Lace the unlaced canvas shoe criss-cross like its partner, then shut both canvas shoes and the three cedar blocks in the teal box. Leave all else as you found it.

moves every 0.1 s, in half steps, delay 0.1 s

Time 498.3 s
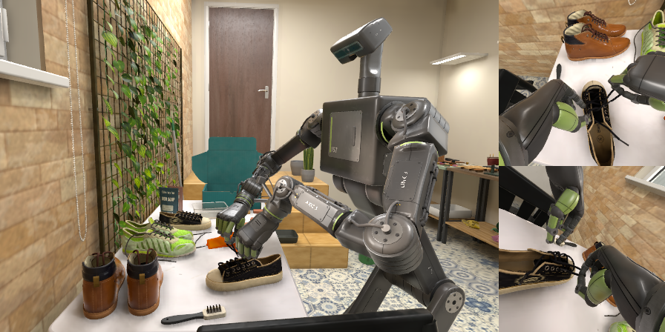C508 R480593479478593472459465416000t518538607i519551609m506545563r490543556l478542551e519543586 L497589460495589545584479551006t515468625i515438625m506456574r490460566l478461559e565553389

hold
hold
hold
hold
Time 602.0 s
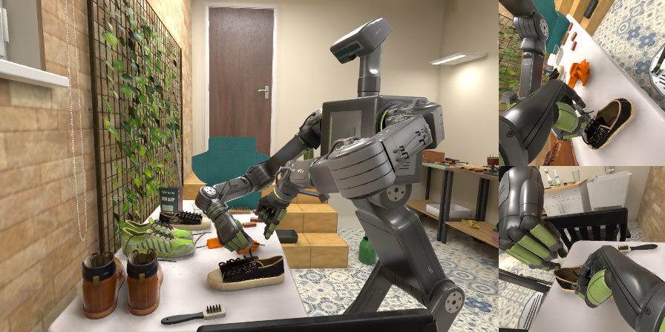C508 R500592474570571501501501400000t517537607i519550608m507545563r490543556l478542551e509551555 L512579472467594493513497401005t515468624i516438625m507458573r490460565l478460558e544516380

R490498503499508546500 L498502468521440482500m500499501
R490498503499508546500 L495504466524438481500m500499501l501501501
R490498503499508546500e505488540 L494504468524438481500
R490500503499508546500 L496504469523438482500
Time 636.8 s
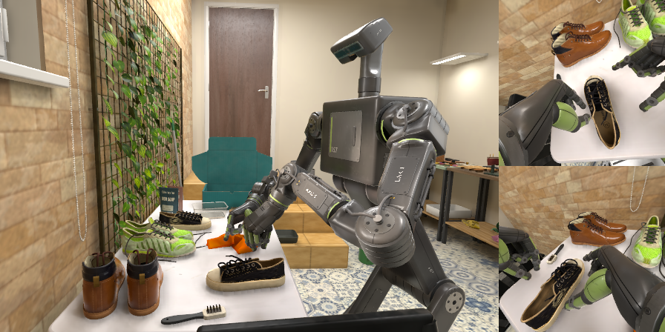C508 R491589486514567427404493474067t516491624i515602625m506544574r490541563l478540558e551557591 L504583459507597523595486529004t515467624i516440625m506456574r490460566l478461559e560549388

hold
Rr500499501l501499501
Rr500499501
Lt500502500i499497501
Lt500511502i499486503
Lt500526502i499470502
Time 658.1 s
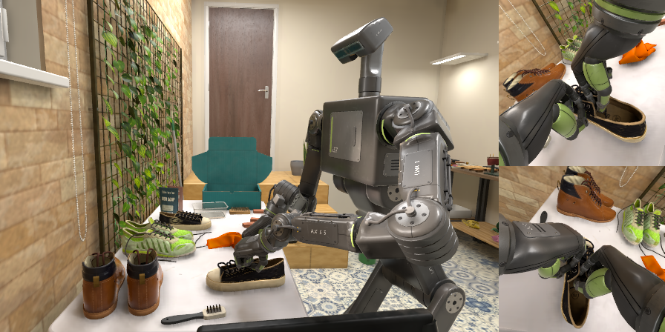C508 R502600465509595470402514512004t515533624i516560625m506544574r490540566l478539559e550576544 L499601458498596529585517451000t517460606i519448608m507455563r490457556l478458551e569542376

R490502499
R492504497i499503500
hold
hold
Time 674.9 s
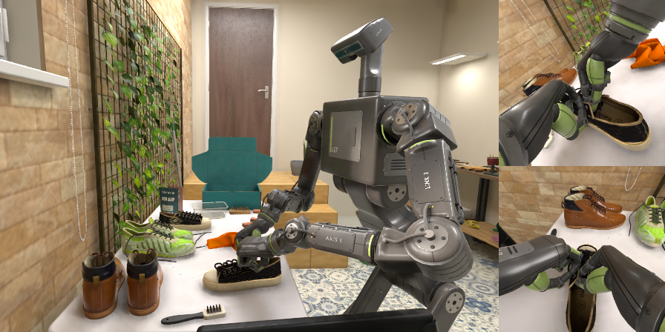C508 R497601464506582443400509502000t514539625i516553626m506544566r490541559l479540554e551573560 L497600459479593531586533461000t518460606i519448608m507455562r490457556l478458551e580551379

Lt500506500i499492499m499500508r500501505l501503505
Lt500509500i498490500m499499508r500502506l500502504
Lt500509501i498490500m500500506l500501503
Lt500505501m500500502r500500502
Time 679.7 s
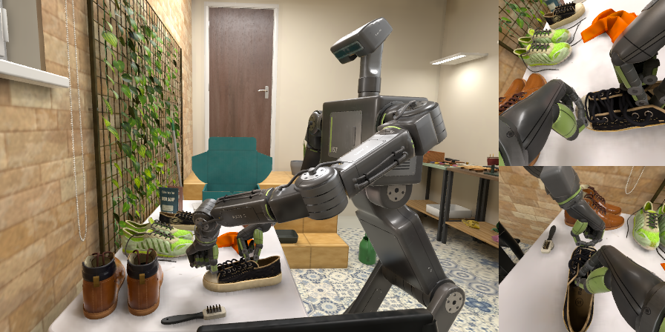C508 R499601465506588452400507501000t514539625i517552626m506545565r490542558l478541552e550574558 L471607461518598496550487414000t517460606i519450607m507455563r490457556l478458552e533532404

R514496503527498503500
R513498505522500499500
R513500505518502498500
R513498506518502498500e489500477
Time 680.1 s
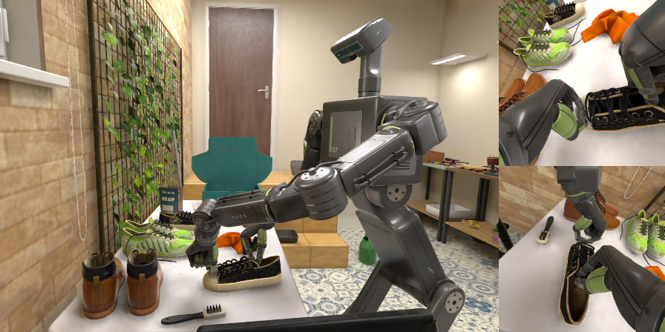C508 R502600466506595469400506501000t514539625i517551626m506545564r490543557l478541552e548574551 L471607460518598496550487414000t517460606i519450607m507455563r489457556l478458551e533533404

R513496506518502498500e487500477
R513498506518502498500e489500475
R513500505518502498500e492500474
R511500504518502498500
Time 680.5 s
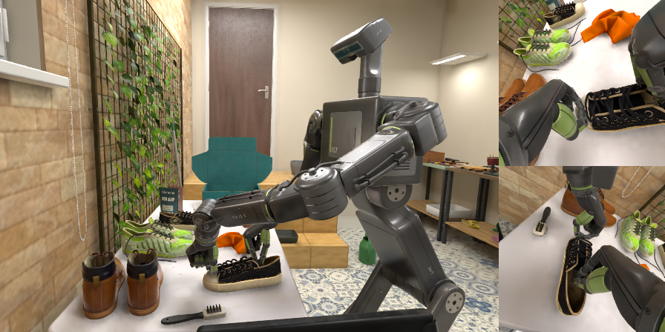C508 R504600468507598482400508504000t514539625i517551626m506545564r490543557l478541552e546575547 L471607461518598496550487414000t517460606i519450607m507455563r489457556l478458551e533533404

R512502502514498496500
R513504500508494494500
R508502501504496495500
hold
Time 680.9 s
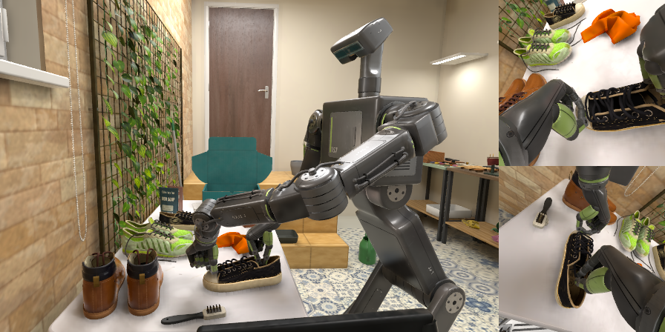C508 R507601468511599490401511502000t514539625i517551626m506545564r490543557l478541552e545574543 L471607460518598496550487414000t517460606i519450607m507455563r489457556l478458551e533533404

hold
hold
R504500499503492497500
R507502498507486492500
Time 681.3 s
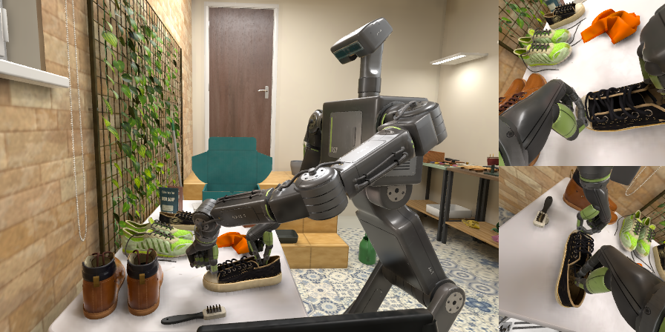C508 R507601468512599491401512502000t514539625i517551626m506545564r490543557l478541552e544574543 L471607460518598496550487414000t517460606i519450607m507455563r489457556l478458551e533533404

R507504498509486492500
R507506498506490494500
R507508498503494497500
R507508498t501513496i501489496m501500499r500500499l500501499
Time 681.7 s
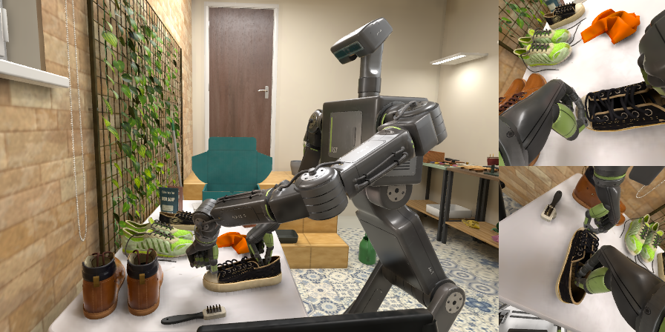C508 R508602468517598497402517494000t514539625i517551626m506545564r490543557l478541552e542574542 L471607461518598496550487414000t517460606i519450607m507455563r489457556l478458551e533533404

Rt502514495i502487495 L504508499
R503504499t502516494i502485494r500501499
Rt503519493i503483493m500500499
Rt503522492i503482492
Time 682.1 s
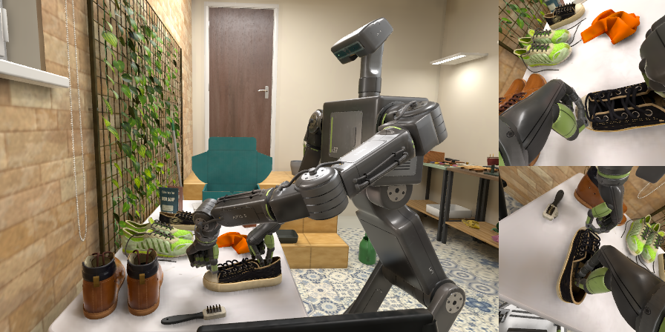C508 R508603468517599498402517493000t514538625i517550625m507545563r490543556l478542551e543574542 L471607461518598496550487414000t518460606i520450606m507455563r489457556l478458551e533533404

Rt503523492
Rt502516495i502488495m500500502r500499501l501500501
Rt502503498i500500499m500497505r500499504l501499502
Rt502494499i499509500m499499509r500498505l501498507
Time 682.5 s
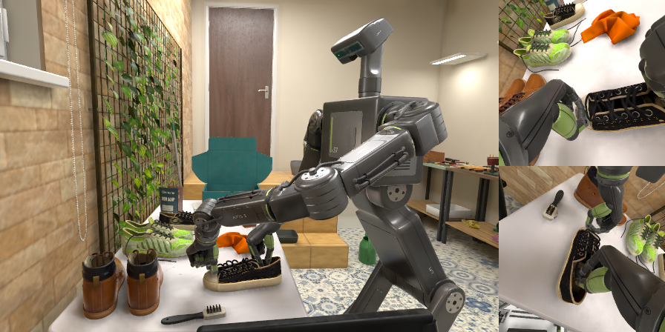C508 R508603468517599498402517493000t513539625i517552626m507545564r490543557l478542552e543574542 L471607461518598496550487414000t518460606i520450606m507455563r489457556l478458551e533533404

Rt502493500i499509500m499500509r500498508
Rt501493500i499509499m499501508l500499505
Rt500497500i499504500m500502506r500499503l500499503
Ri500501500m500501505r500500502
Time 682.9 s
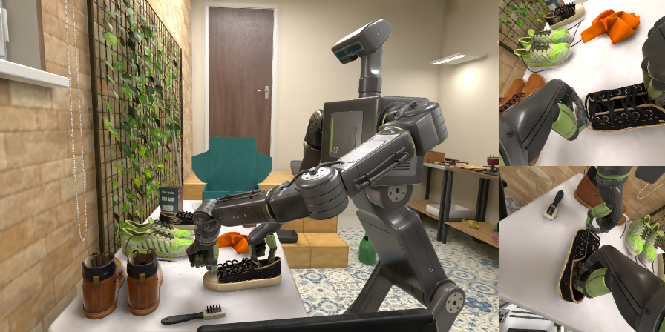C508 R509603468516599498402516493004t515533624i516561625m506542573r490540565l479540558e543574542 L471607461518598496550487414000t518460606i520450606m507455563r489457556l478458551e533533404

R500500500m500502504r500500501
R502484501 L505508498
R501468503m499502502
R498456506498498499500m499500500
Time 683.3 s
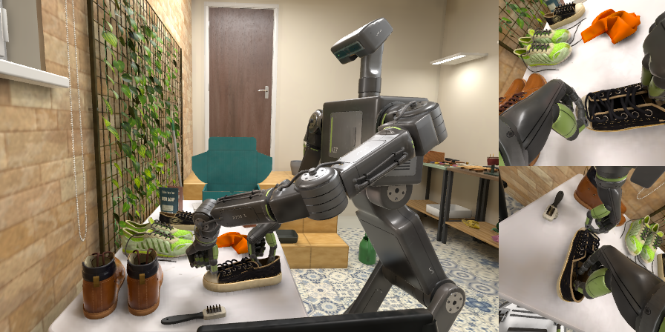C508 R509601468517599498402517493005t515533624i516561625m506544577r490540566l478539560e542574541 L471607461518598496550487414000t518460606i519450607m507455563r489457556l478458551e533533404

R495454513494498498500m500500498
R484458528486494497500
R474464544477490499500m500499498e493492571
R471466555471488499500
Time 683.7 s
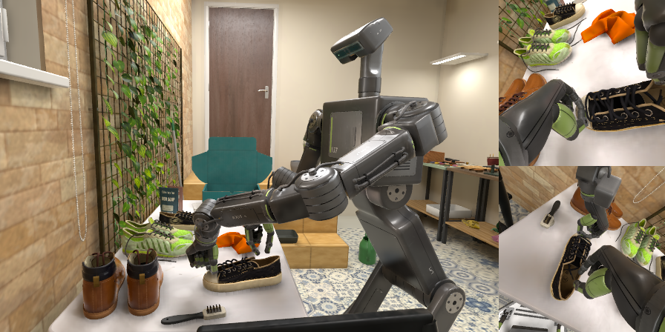C508 R506592471518598491402517489005t515532624i516561625m506545576r490540566l478539560e541573543 L471607461518598496550487414000t518460606i519450607m507455563r489457556l478458551e533533404

R470466557469488498500m500499499
R469466555472488497500
R471468549473490497500
R483480530484494499500
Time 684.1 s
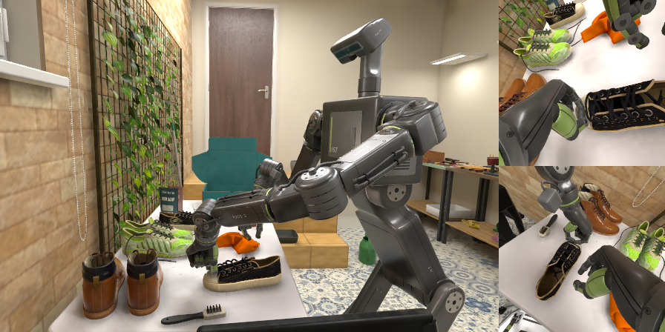C508 R499585483522593472404515477005t515532624i516561625m506544575r490540566l478539560e541570563 L471607461518598496550487414000t518460606i519450607m507455563r489457556l478458551e533533404

R496492511494498500500
hold
hold
hold
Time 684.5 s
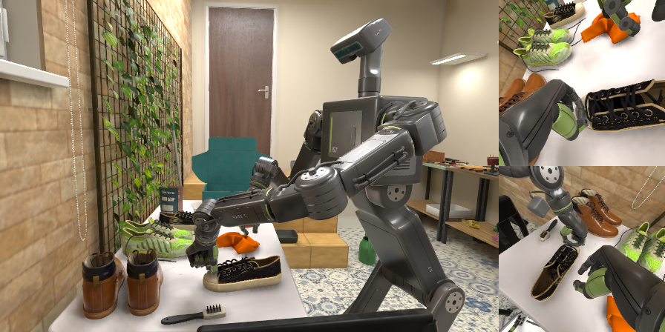C508 R498583485522592467404514474005t515532624i516561625m506544575r490540566l478539560e542568569 L471607461518598496550487414000t518460606i519450607m507455563r489457556l478458551e533533404

hold
R482510534506470508500t500489500i499512500 L503470499
R463520570512440515500 L503434499498504499500t501491496i501507496
R456520586515430518500 L512412502503516510500t501500504i499499506m500500502r500501502l501500501
R455520588513430519500i500503500 L530410506507532517500t500522517i496474518m500502507r500502507l501502505
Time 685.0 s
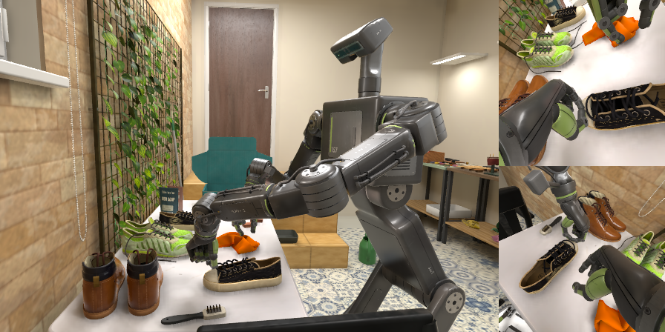C508 R494586493524594476411511455016t515525624i515569625m506544575r490540566l479539560e539562579 L471601460518598495549486414000t518460606i520450607m507455563r489457556l478458551e533529402

R458520587510430520500 L545408505511546523500t495538518i495455518m499500508r500502506l500501505e520470448
R458520585508432520500 L549412506511550523500t499538512i496461510m499500506l501502507
R460522586504432520500 L533446503507532515500t499525503i499476500m500500506r500500502
R460522588500430523500e493462527 L513480500t500512500m500501504r500500502
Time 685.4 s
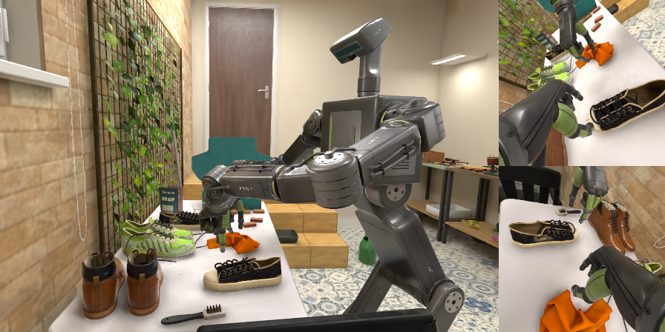C508 R484590513518598495444506417021t515522624i515572625m506544575r490540566l479539560e534545595 L478582462502600498522498403045t515492625i515410627m506455570r490459562l478460556e537523390

R457520589500428523500e493478515
R462520580499434521500 Lr500500502
R477510549499458515500 Lr500500502
R495500515500484506500 L503498499
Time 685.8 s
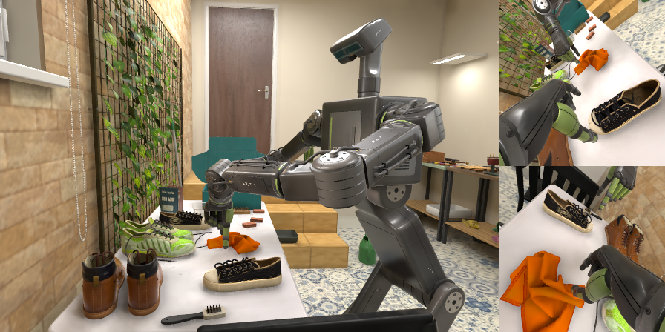C508 R474595532503600500491500400021t515522624i515572625m506544575r490540566l479539560e532539599 L480579462500600500517500402060t515504625i515402625m506456574r490460564l479461559e538523389

hold
hold
hold
hold
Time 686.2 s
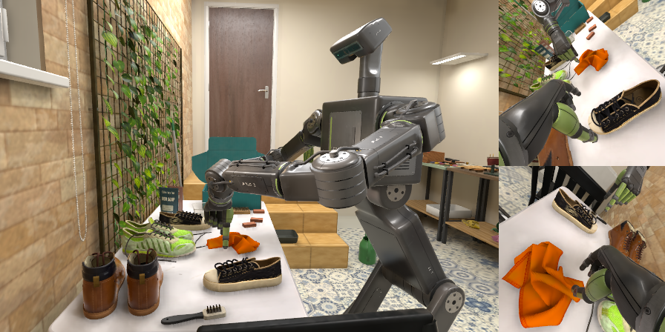C508 R473596534500600500498500400021t515522624i515572625m506544575r490540566l479539560e532539599 L480579462500600500517500402060t515504625i515402625m506456574r490460565l479461559e538523389

R503500499
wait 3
Lt500501499
Lt500502499i501497500m500499511r500500504l500500501
Lt500505499i504495500m499491532r500499525l501502514
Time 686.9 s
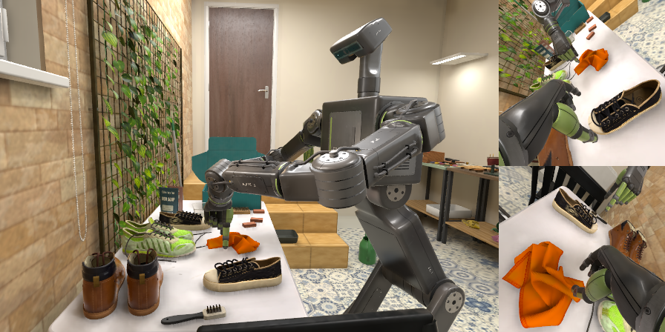C508 R473596534500600500498500400021t515522624i515572625m506544575r490540566l479539560e532539599 L480579462500600500517500402060t515504625i515402625m506456575r490460566l479461559e538523389

Lt500507499i505494499m498462547r498474551l499491538
Li505496499m498441538r497441550l495459547
Lm499447518r497441530l492434527
Lm500474502r500464507l493449507
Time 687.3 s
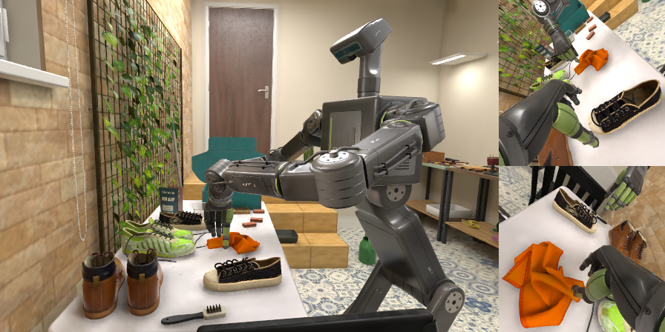C508 R473596534500600500498500400021t515522624i515572625m506544575r490540566l479539560e532539599 L480579462500600500517500402092t515512623i521398625m504412626r487422622l476439607e538523389

Li500496499m500490499r501484498l499477495
Lr501491498l500491496
R503506499 L522512503t500496501i500503500m500505500r500501498l501499500
R503520497 L558538509500502500500t500494501i500506501m500505500r500503499l500499500
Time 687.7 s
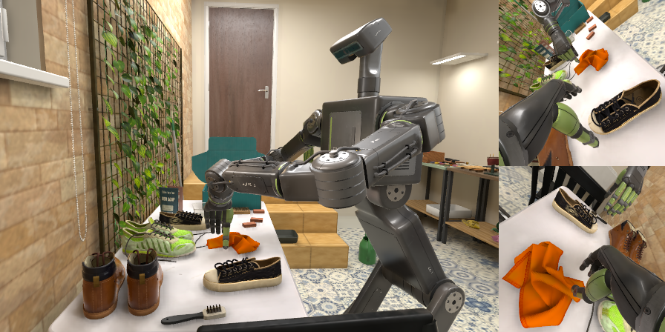C508 R473596534500600500498500400021t515522624i515572625m506544575r490540566l479539560e532539599 L480580462500600500517500402096t515512623i521395624m504394625r488395622l472399604e538523389

R503530497 L582556513t500494501i500506501m500505500r500505500l500501500
R503532497 L584560514t500494501m500500501l500502501
R501534498 L566558512500502500500t500487502i500506501m500503500e525524488
R501534498 L538558507t500496501i500501500m500501500
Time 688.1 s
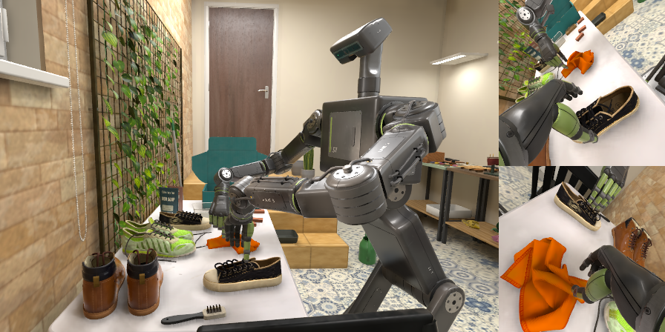C508 R473603534500600500498500400021t515522624i515572625m506544575r490540566l479539560e532542597 L496592465500600500516500401088t515504625i521402626m504400626r488401622l473402606e544529385

R501534498 L515560501500500500500t500492501i500504501m500503500
R501534498 L504560499t500507499i500497499m500501500
R501526496 L503544499m500500499
L503518499m500499500
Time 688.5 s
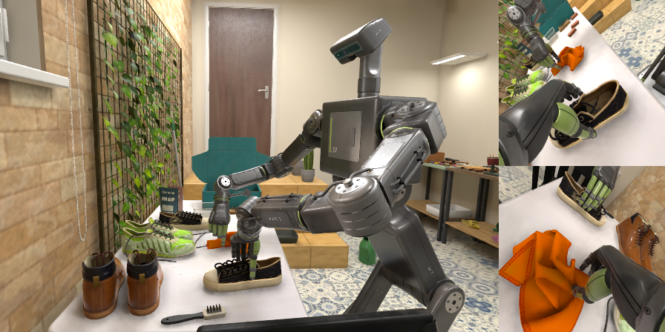C508 R473611533500600500498500400021t515522624i515572625m506544575r490540566l479539560e533545595 L499604466500600500516500401082t515500626i521404626m504402626r488401622l473403606e547534386

R503498499
L503496499
Rt500505500i500496500 Lt500497499i500506500m500505500r500505500l500505502
hold
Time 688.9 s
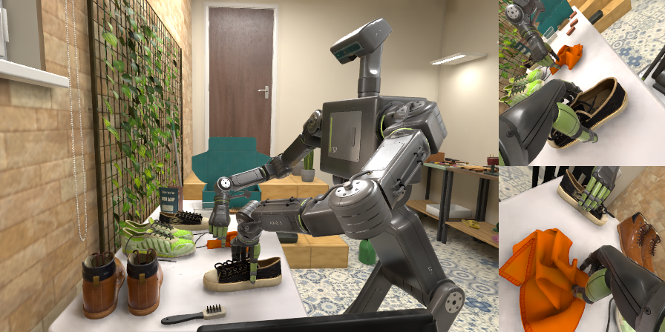C508 R473612533500600500498500400021t515522624i515572625m506544575r490540566l479539560e533546594 L499606466500600500516500401088t515504625i521402625m504401626r488401622l473403606e547536387

Ri500496500 Lt500497500i500505500r500505500l500505502
Rt500504500i500495500 Lt500495500i500506500m500505500r500505500l500506501
Lt500494500i500506500m500505500r500505500l499504500
Rt500503500i500495500 Lt500496500i500506500m500505500r500505500l499503500
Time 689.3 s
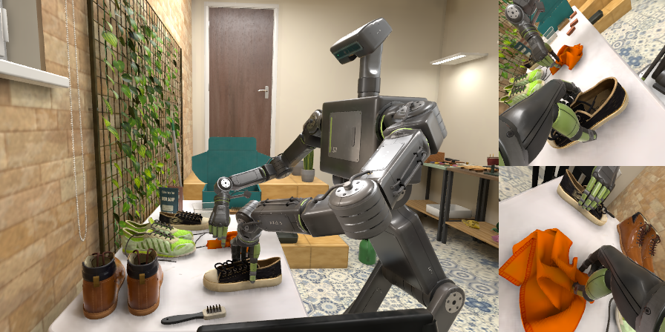C508 R473612533500600500498500400013t515527624i516567625m506543574r490540566l479539560e533546594 L499606466500600500516500401075t515499625i521410625m504408625r488408622l473414610e547536387

Rt500503500i500495500 Lt500496500i500506500m500505500r500505500l499499499
Rt500503500i500495500 Lt500495500i500505500m500505500r500505500l499497498
Rt500503500i500495500 Li500501500m500505500r500505500l499492498
Rt499504500i500495500 Lt500501500i500499500m500505500r500505500
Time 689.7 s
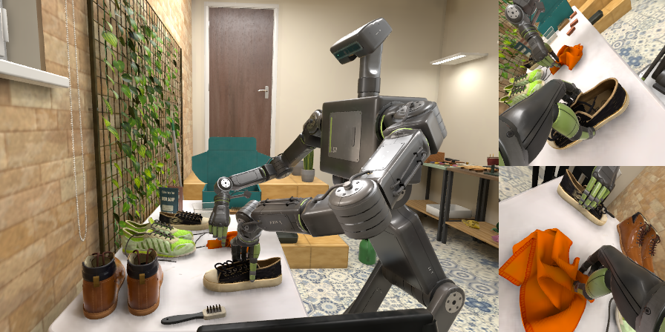C508 R473612533500600500498500400006t515531624i516561626m506543574r490540566l479539560e533546594 L499605466500600500516500401064t515494624i521416625m504414625r488414622l473417611e547536387

Ri501495500 Lt500495500i500503500m500501500r500501500
Rt500504500i501494500 Lt501483499i500509499m500504499r500502500l500498499
Rt500504500i500494500 Lt502471497i500515499m500506499r500503500l500501500
Rt500504500i500494499 Lt502469496i500515499m500508499r500504500
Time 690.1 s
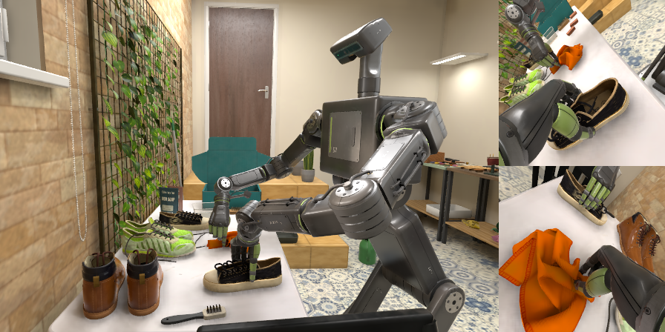C508 R473611533500600500498500400000t515534624i516555626m506543574r490540566l479539560e533546594 L499606466500600500516500401062t515493624i521417625m504415625r488415622l472410609e547536387

Rt500505500i501493498 Lt501469495i499517498m500510498l500503501
Rt500506500i501493498 Lr500505500
Rt500507500
Rt501508498
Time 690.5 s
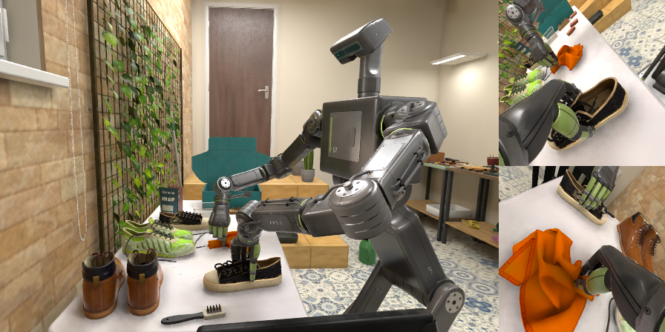C508 R473611533500600500498500400000t515536625i516553626m506543574r490540566l479539560e533546594 L499605466500600500516500401061t516492624i521417625m504416625r487415622l472413610e547536387

Rt502520493i503482493m500500497r500500498l500501498
Rt503529487i505472486r500500497l501500497
Rt503532485i505468483m500500497l501501497
Rm500500497r500500497l501501497
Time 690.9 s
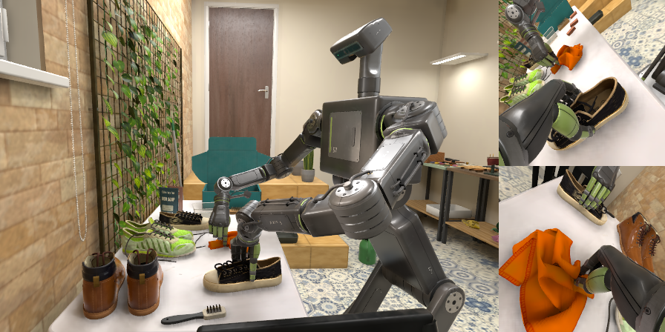C508 R473611533500600500498500400000t515538625i519552626m506544572r490540564l479539558e533546594 L499605466500600500516500401061t516492624i520417625m504416625r487415622l472413610e547536387

Rm500500497r500500497
Rm500500497l500500498
Rm500500497r500500497l500500498
Ri506469484m500500497l500500498 Lt499470495l500499500
Rm500500497r500501497l500501498
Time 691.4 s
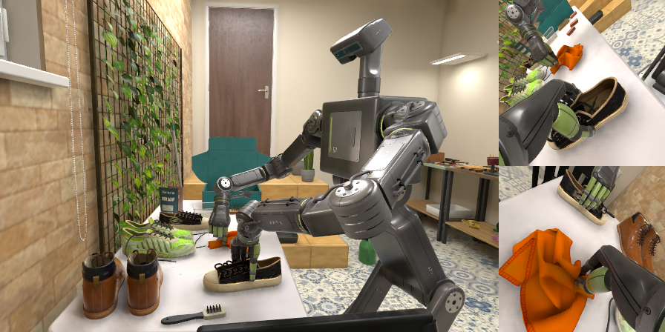C508 R473611533500600500498500400000t514538625i517552626m506544568r490540560l479540554e533546594 L499605466500600500516500401061t516492624i520417625m504416625r487415622l472413610e547536387

Rm500500497l500501498
Rr500501498 Ll500499500
Rm500501498l500501498
Rr499501499
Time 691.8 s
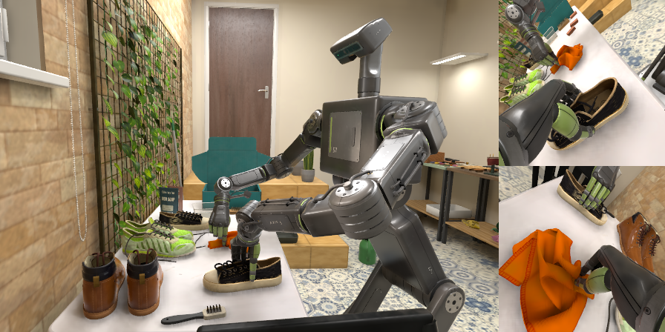C508 R473611533500600500498500400000t514538625i516552626m506544564r490541557l478541552e533546594 L499605466500600500516500401061t515492624i520417625m504416625r487415622l472412610e547536387

hold
R501494496r499501499 L503492499
R501486484r500502499 L503460499
R501478466 L500422500
R499482453 L500404500e490452480
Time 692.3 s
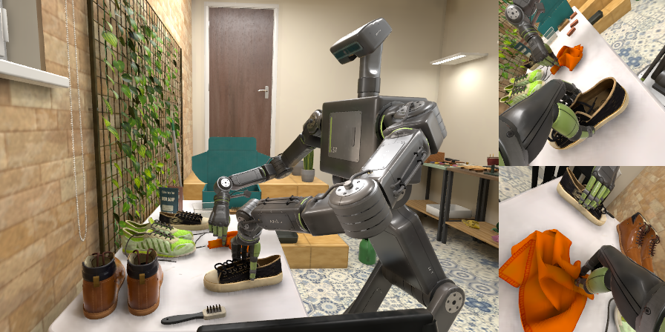C508 R473610532500600500498500400000t514538625i516552626m506545563r490542556l478542551e532546594 L499603466500600500516500401061t515492624i520417625m504416625r487415622l472412610e547534386

R500490445 L504402499e489450482
R498494442 L502402501e488452485
R499496441 L502402501e489454488
R499498441 L504404499e491456489
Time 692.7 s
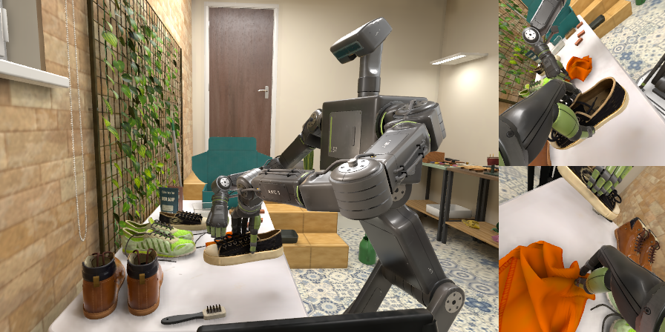C508 R472608521500600500498500400000t514538625i516552626m506545563r490543556l478542550e529549589 L499582466500600500516500401061t515492624i520417625m504416625r487415622l472412610e545524382

R499498441 L503410499e492458491
R502504452 L503444499
R501508466
R501508484
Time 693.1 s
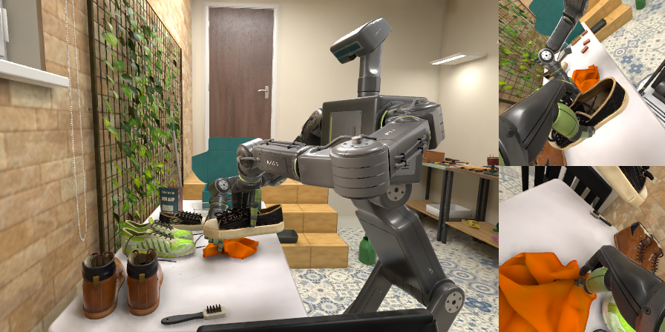C508 R472609509500600500498500400000t514538625i516552626m506545563r490543556l478542550e525552581 L499566466500600500516500401061t515492624i520417625m504416625r487415622l472412610e544516380

L502498501
hold
hold
hold
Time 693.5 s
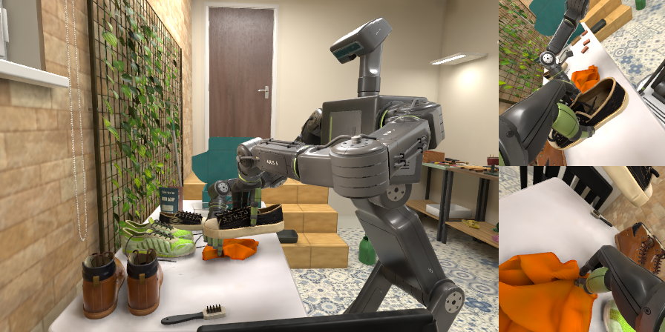C508 R472610507500600500498500400000t514538625i516552626m506545563r490543556l478542550e525553580 L499566466501600500516500401061t515492624i520417625m504416625r487415622l472412610e544516380

L503496499
hold
hold
L503496497
hold
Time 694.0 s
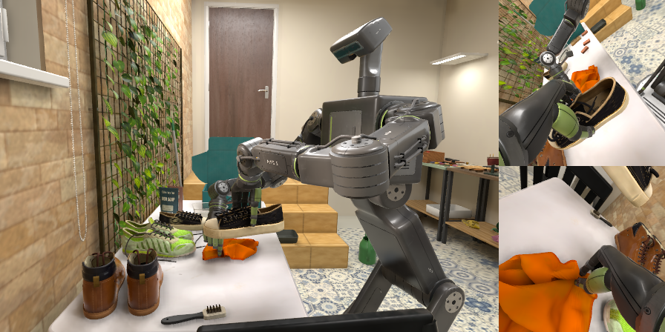C508 R472610507500600500498500400000t514538625i516552626m506545563r490543556l478542550e525553580 L499566466501600500516500401061t515492624i520417625m504416625r487415622l472412610e544516380

L503496499
hold
R502498494
R500500487
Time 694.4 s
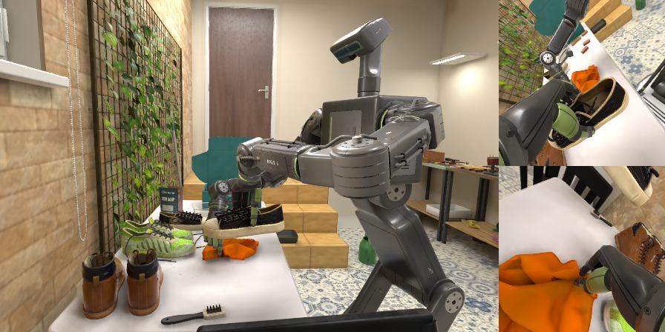C508 R472610507500600500498500400000t514538625i516552626m506545563r490543556l478542550e525553580 L499566465501600500516500401061t515492624i520417625m504416625r487415622l472412610e544516380

R500500481
R503500480
R503500484t504528487i505473486r500499501l500500501 Lt499470495i500517498m501509499r501505499
Rt502513494i502489494m500499505r500498503
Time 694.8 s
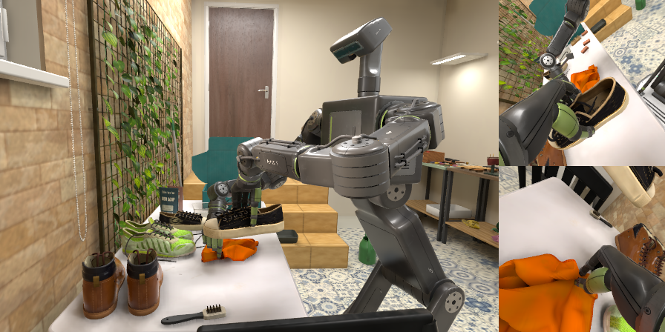C508 R471611503500600500498500400000t514538625i516552626m506545563r490543556l478542550e524554577 L499566465501600500516500401061t515492624i520417625m504416625r487415622l472412610e544516380

R501498498t501495498i499509499m500500506r500499505l501497505
Rt501488500i498514500m500498508r500498506l501497508
Rt501486501i498516500m500500504r500499504
Rt500490501i499510500m500500502r500500502
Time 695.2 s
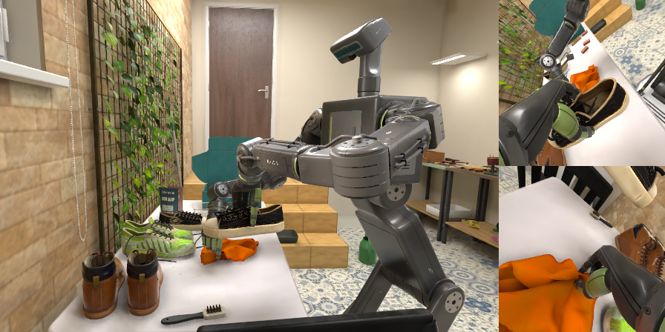C508 R471611503500600500498500400006t515531624i515562625m506543570r490541562l479539557e524554576 L499566465501600500516500401061t514492624i521417625m504415625r488415621l472412610e544516380

Rt500497500i500503500m500500502r500500502
Rm500500502r500500502l500500501
R503478499t500501500m500500502r500500502 L492496491499492502500
R504442499m500500502r500500502 L476494477499478502500
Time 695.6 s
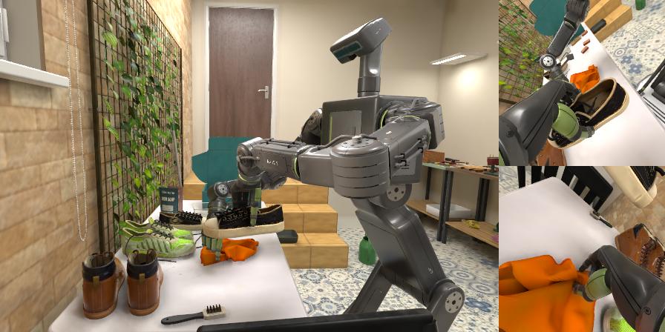C508 R471611503500600500498500400015t515526624i515568625m506543573r490541564l478539559e524554576 L499566465501600500517500401061t514492624i521417625m504415625r488415621l472412610e544516380

R506418506 L465494467501470503500
R514418515500504500500r500499501 L462494464502466501500
R526434534499516497500 L462494464500464500500t501470495
R542454557498530495500 L461494466499466502500
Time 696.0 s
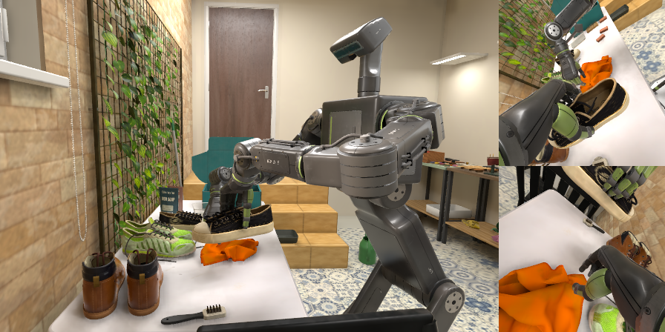C508 R473595505500600500495500400014t515526624i515568625m506543574r490540566l478539560e522550581 L491565458500600500539500408061t514492624i521417625m504415625r488415621l472412610e546516378

R551468572498538493500 L462494468499466502500
R557474581498540493500 L463494466499466502500
R556476578498540495500 L463494466499466502500e499488497
R553476573498538495500 L465494467500468500500t502470495r500505500
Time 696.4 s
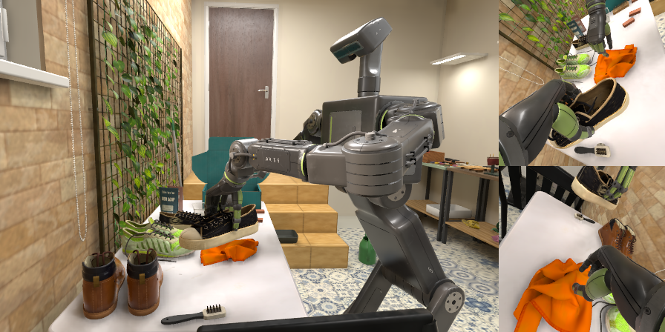C508 R484588521504600498468499405014t515526624i515568625m506543574r490540566l478539560e535540599 L482565451500600500561500421061t514492624i521417625m504415625r488415621l472412610e547515376

R548478565500532494500e532374568 L470494471500472500500
R538484551500526494500e502354549 L476496477499478502500
R529488539499520496500 L483496482499484502500
R527490532499518497500e453332495 L484496484500486500500
